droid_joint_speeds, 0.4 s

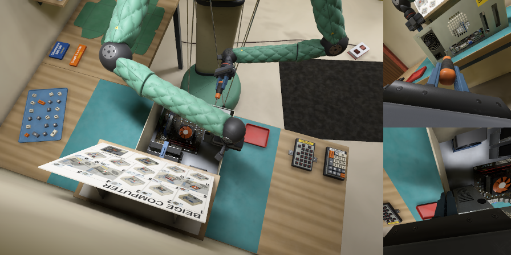R joints 67 22 -82 86 68 -87 77, 810 20 162, 0 0 -100, -24 -97 0, 3. L joints 28 36 -103 115 -72 -82 60, 451 11 43, 97 -24 0, -17 -69 -70, 29. Torso joints 916. Base. Camera 1102 -98 1138, -36 -3 -93, -5 100 -1

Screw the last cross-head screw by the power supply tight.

[0.00, 0.00, 0.00, 0.00, 0.00, 0.00, 0.00, 1.00, 0.19, -0.04, -0.23, 0.01, 0.09, -0.17, -2.08, 1.00, 0.000, 0.000, 0.000, 0.000]
